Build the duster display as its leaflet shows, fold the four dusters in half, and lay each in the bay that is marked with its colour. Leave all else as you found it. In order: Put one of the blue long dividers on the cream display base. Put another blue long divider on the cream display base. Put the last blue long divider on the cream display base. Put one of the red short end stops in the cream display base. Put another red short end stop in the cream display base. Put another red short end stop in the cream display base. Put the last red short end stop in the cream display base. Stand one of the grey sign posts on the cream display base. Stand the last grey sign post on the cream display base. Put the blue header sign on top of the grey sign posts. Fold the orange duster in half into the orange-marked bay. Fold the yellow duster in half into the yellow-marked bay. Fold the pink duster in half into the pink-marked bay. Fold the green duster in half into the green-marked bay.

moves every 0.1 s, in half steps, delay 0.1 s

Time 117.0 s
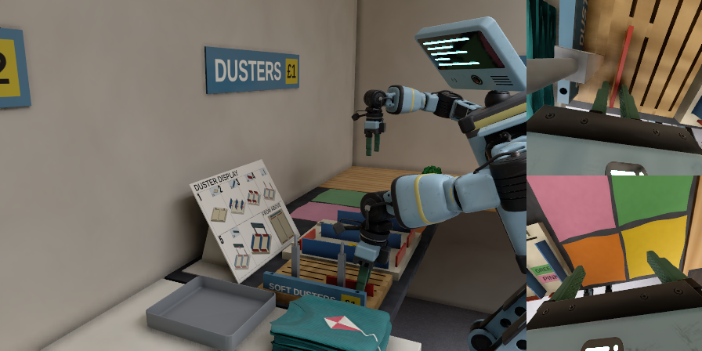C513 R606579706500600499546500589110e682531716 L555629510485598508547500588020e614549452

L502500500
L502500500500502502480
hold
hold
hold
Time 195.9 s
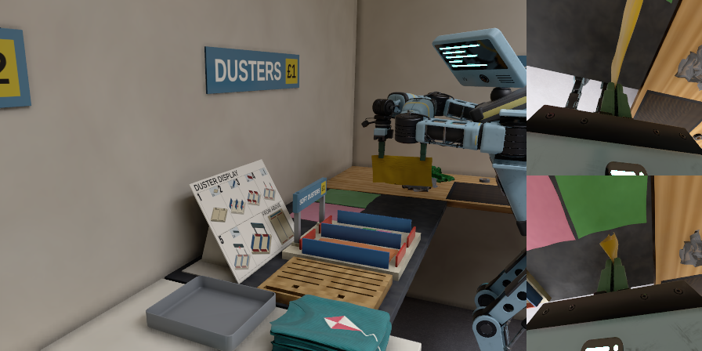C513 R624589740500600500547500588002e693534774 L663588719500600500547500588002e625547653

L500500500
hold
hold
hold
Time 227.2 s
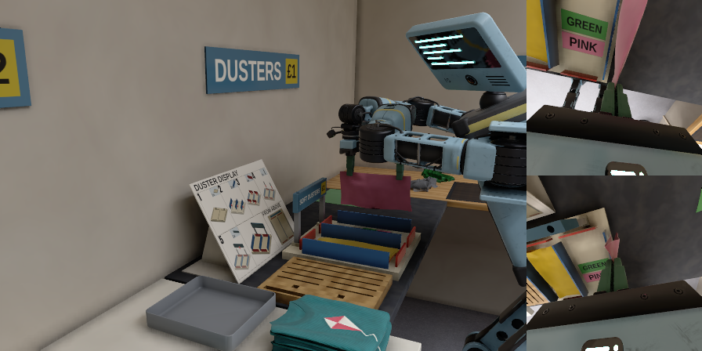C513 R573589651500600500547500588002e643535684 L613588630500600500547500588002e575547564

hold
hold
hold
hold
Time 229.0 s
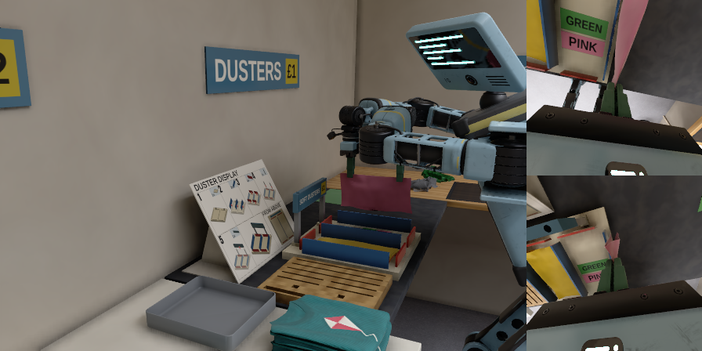C513 R574592650500600500547500588002e643537684 L613591630500600500547500588002e574549564

R503536494500498500500 L503536492
R501536490 L502536488500500502500
R498532484 L496532483
R493526477 L493526477
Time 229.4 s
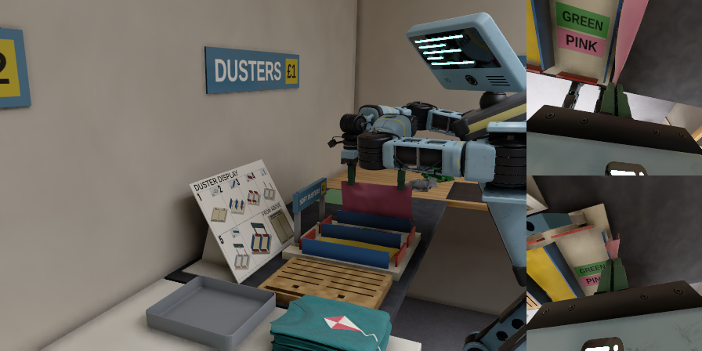C513 R574599649500600500546500589002e642541684 L614598628499600500547500588002e573553562

R488522472 L488520472
R484518471 L484518471
R484518469 L484518469
R484518471502500500500 L486520470502500498500
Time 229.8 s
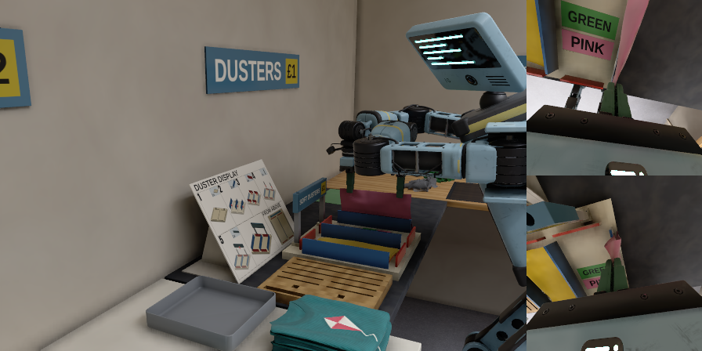C513 R572604643500600500546500589002e637543680 L611603622500600501547500588002e569557556

R485518474504500501500 L486520472
R485520474504500499500 L485520474504500499500
R487522474504500499500 L485522474504500499500e481510465
R487524474504500499500 L485522474505500497500
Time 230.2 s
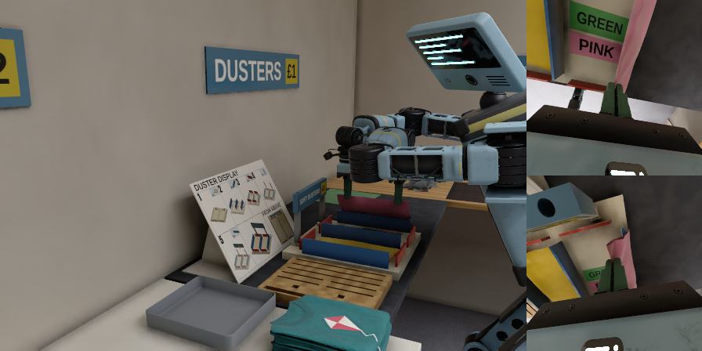C513 R568608637501600502546497589002e632545675 L608608615501600503547497588002e564560548

R487522476504500499500 L487522476505502497500
R487522476505500497500 L487524476505502497500
R487524476506500497500 L487524474504500499500
R487524476 L487524476504498499500
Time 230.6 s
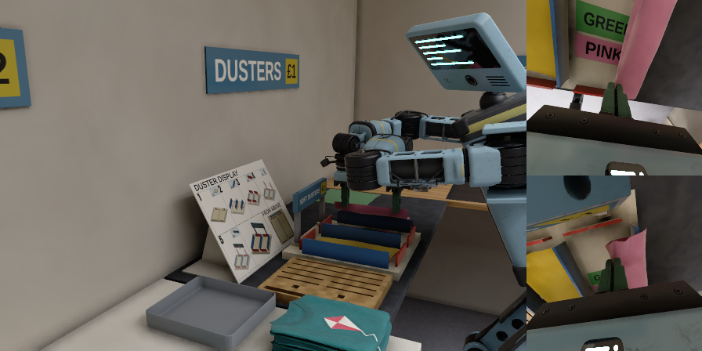C513 R566614631503600506546493588002e627548668 L605613610503600507547493588002e561563540

R487524476504500499500 L489526476505500497500
R487526478506500499500e477508464 L487526476505500497500
R487526478506500497500e479504463 L487526476505500497500
R487524478505500497500e481510465 L489526476505500497500
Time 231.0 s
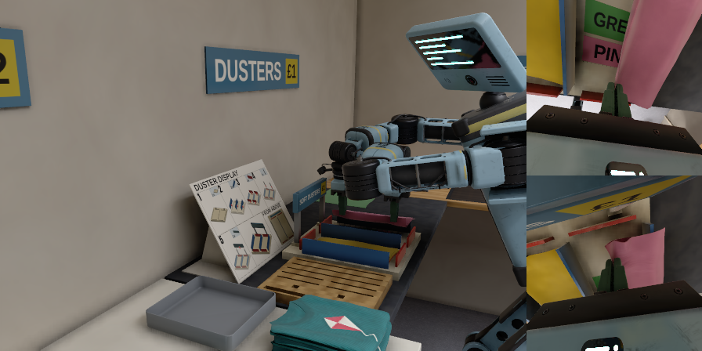C513 R563619626505599510546489588002e622550661 L602618605505599510547489588002e559567532

R489526478504500499500 L489526478506500497500
R489526478506500499500 L489526478506500499500
R489526478506500499500 L487526478504500499500
R491524481 L489526480502500498500
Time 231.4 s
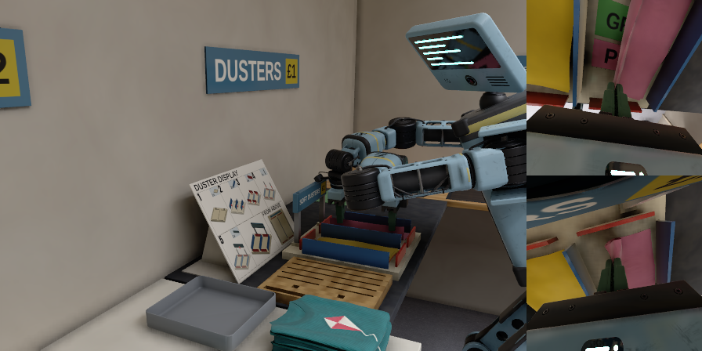C513 R560625621507599514546485588002e619553653 L600624600507599514547484587002e558571524

R490520484502500498500 L492522485502500498500
R493514489 L493514489
R497510494 L497508494
L499504496
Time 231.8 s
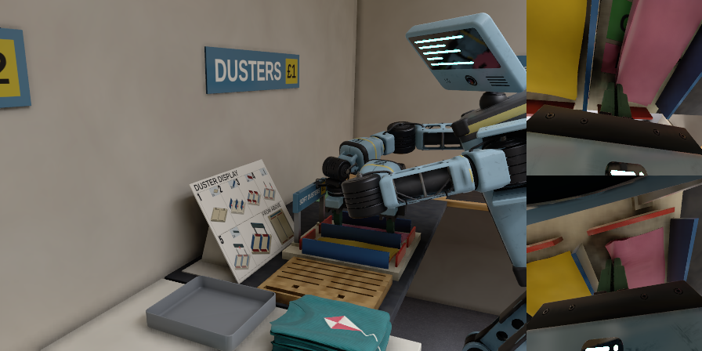C513 R559629618508598515546483587002e617556649 L598628597508598516547483587002e558573520

L500502500
R500500500
hold
R500500500500500500512 L500500500502500500512
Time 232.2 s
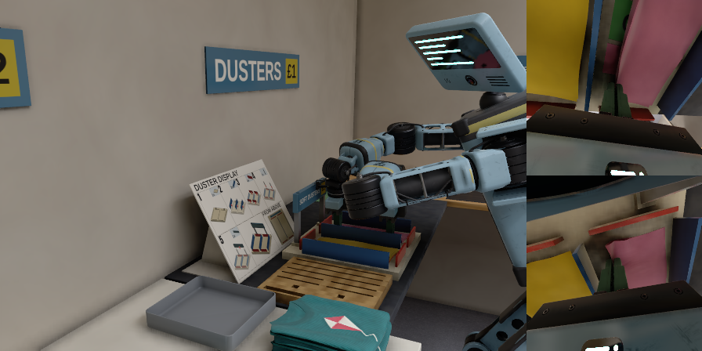C513 R559629618508599515546483587002e617556649 L598629596508598515546483587002e558574519

hold
hold
hold
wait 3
R500496500 L500494500
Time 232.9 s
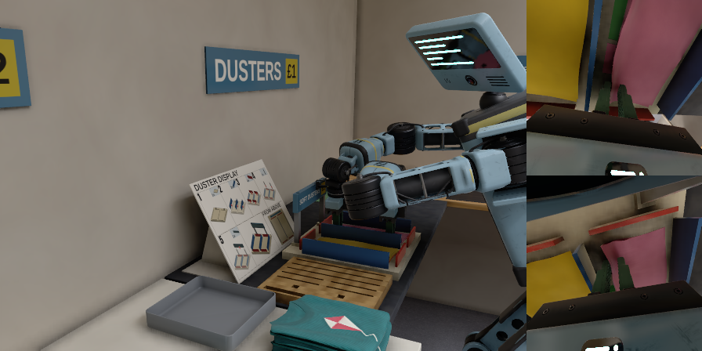C513 R559629618508599515546483587014e617556649 L598629596508598516547482587014e558574519

R500490500 L500488500
R500478500 L500480500e496482501
R500470500 L500472500
R500458500 L500458500
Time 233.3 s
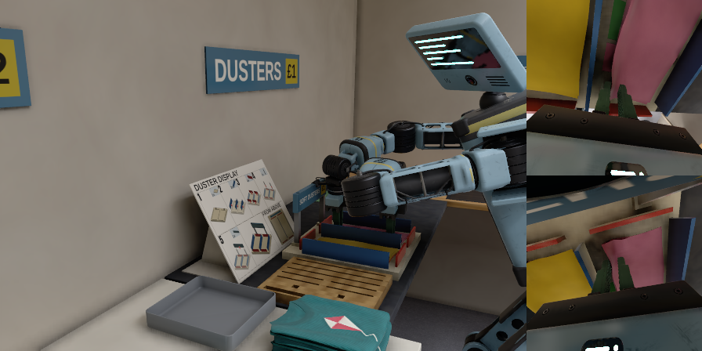C513 R559625618508599515546483587014e617553650 L598624596507598516546482587014e557571519

R502452500500500500536 L502450502498500500536
R509448511498500500500 L508448513
R516452527496500501500 L516452527496500501500
R522464542494500503500 L522462542494500503500
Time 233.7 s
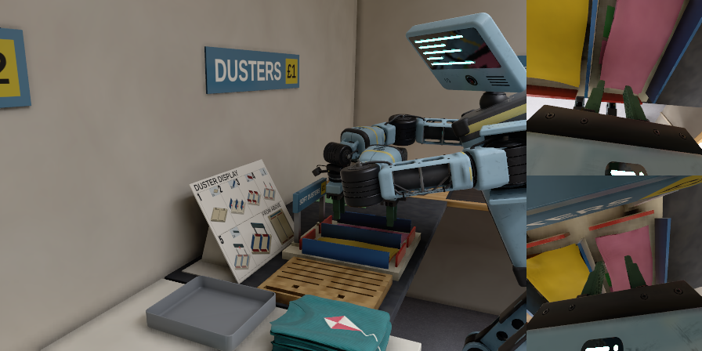C513 R560614620507599514546484588050e620547655 L599613599507599515547484587048e557565525

R528476548494500503500 L527476550492500503500
R529482551492500503500 L529482553492500503500
R529484551492500503500 L529484551493500505500e524476574
R531486551492500503500 L529484551493500505500
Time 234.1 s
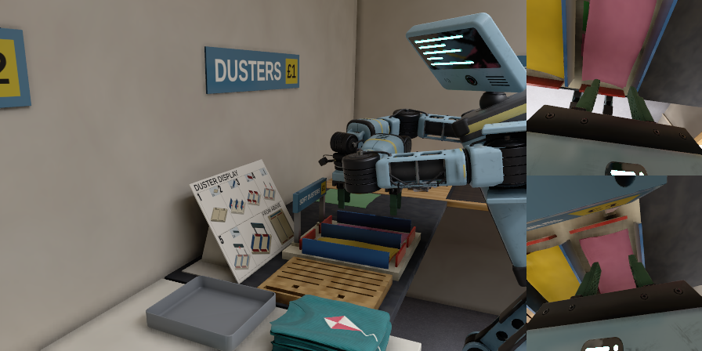C513 R566609631504600508546491588050e628544669 L606609610504600508547491588050e561561541

R531484551492500503500 L531484553493500505500
R528484548494500503500 L527484550494500503500
R524486544494500503500 L524486544494500503500
R519490535494500503500 L519488535495500503500
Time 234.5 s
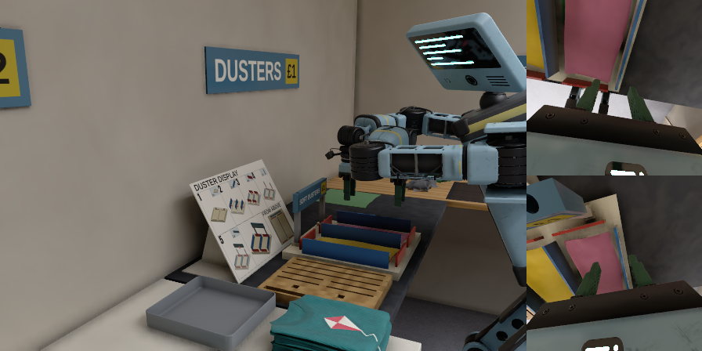C513 R573606642501600503546497589050e637543680 L612605621501600503547497588050e568557555

R516492527496500501500 L516492527498500502500
R510494518498500500500 L512494518498500502500
R505496509498500500500 L507496511
R503498505
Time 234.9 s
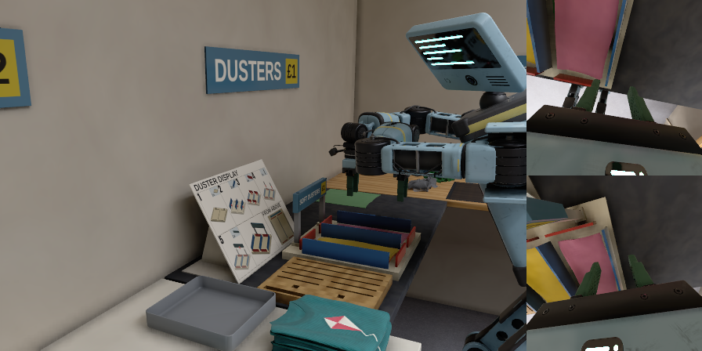C513 R575605647500600500546500589050e642543684 L614604625500600501547500588050e572555561

hold
hold
hold
B501499500
B501497500
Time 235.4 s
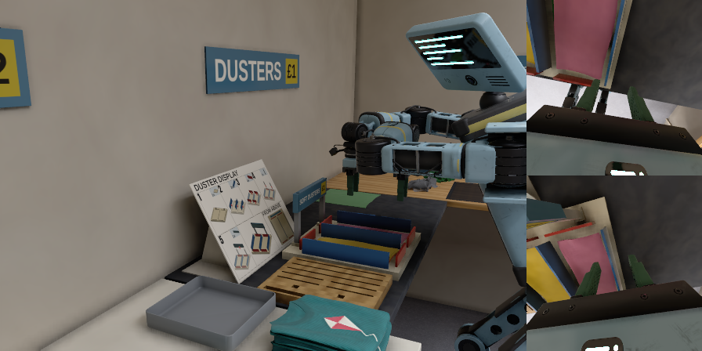C513 R575605647500600500546500589050e642543685 L614604626500600501547499588050e572556561

B502494500
B503490500
B504487500
B505484500
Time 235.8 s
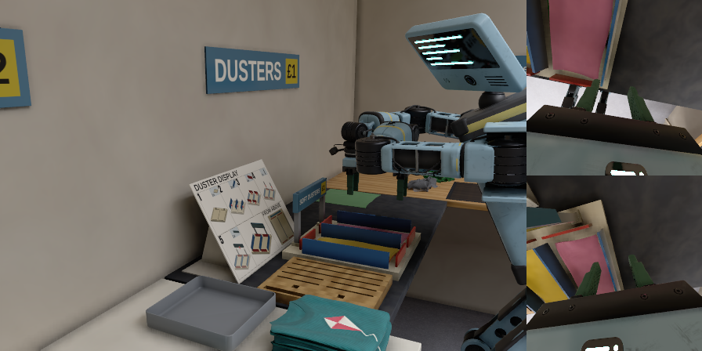C513 R576605651500600500546500589050e643543689 L615604630500600501547499588050e573556565

B506481500
B507478500
B508475499
B508473499
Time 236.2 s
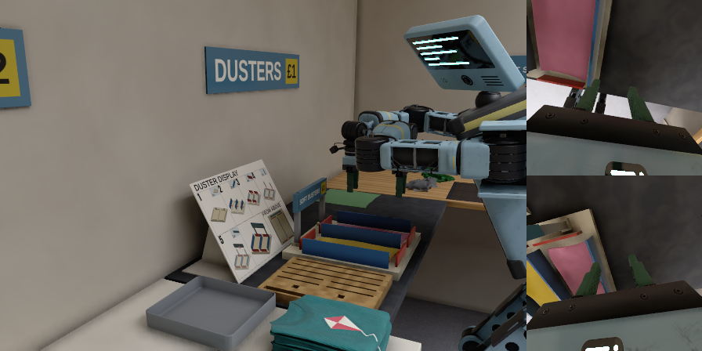C513 R578605661500600500546500589050e645543698 L617604640500600501547499588050e574556575

B509471500
R500500500 B510469500
B510467500
B510466500
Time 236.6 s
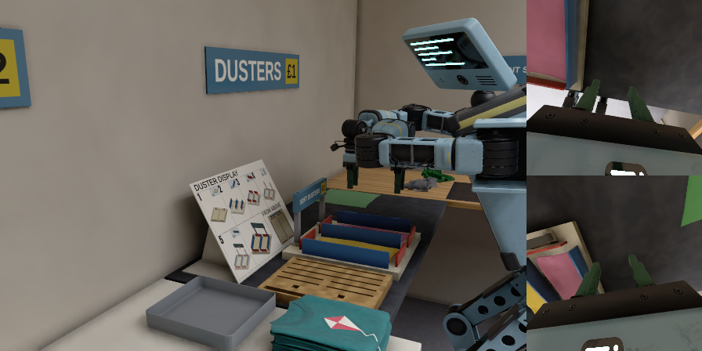C513 R580605675500600500546500589050e647543712 L620604654500600501547499588050e577556589

B511464500
B512463499
B512462499
B512462500
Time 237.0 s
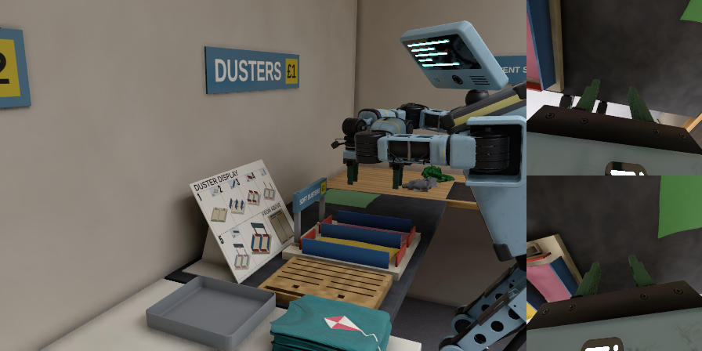C513 R584605692500600500547500589050e650543729 L623604671500600501547499588050e580556606

B512461500
B512461500
B512462500
B512463500
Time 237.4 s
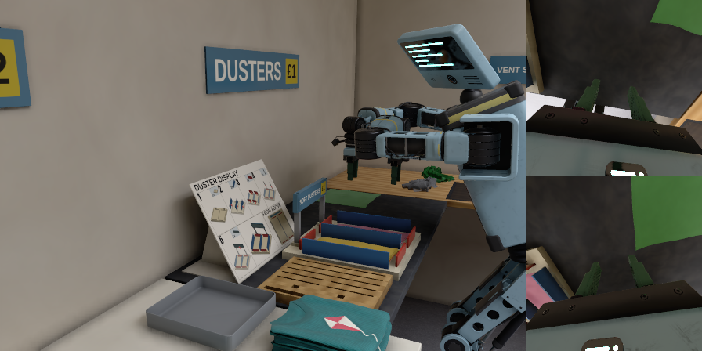C513 R587605710500600500546500589050e654543747 L626604688500600501547499588050e583556624

B511464499
B511464499
B511465500
B510467500
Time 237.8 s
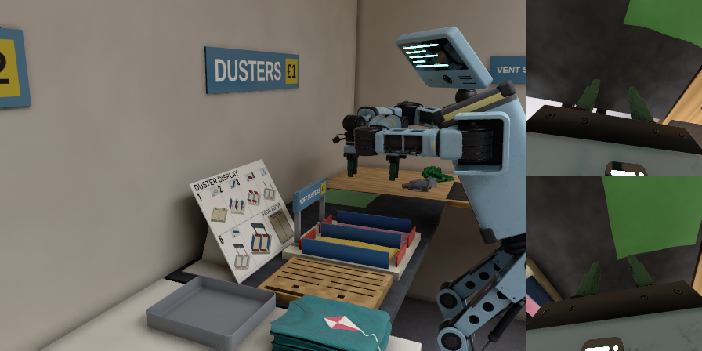C513 R590605726500600500547500588050e657543763 L629604705500600501547499588050e586556640

B509470500
B509472500
B508474500
B508476500
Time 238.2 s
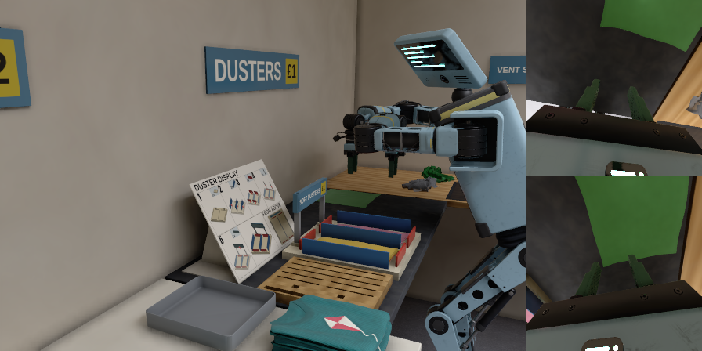C513 R593605739500600500547500588050e659543777 L632604718500600501547499588050e589556653

B507479500
B506482500
B504485499
B503487499
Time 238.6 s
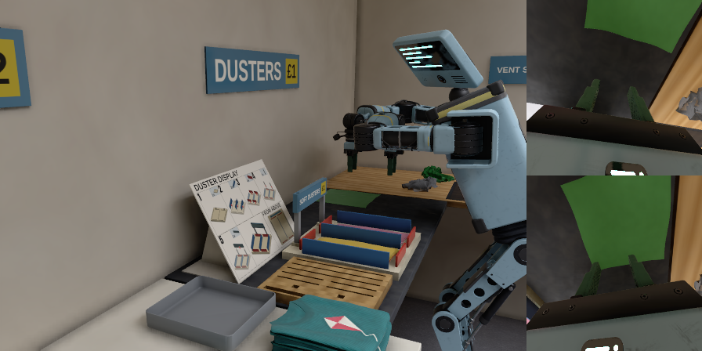C513 R594605748500600500547500588050e661543785 L633604727500600501548499588050e590556662

B503490500
B502494500
hold
hold
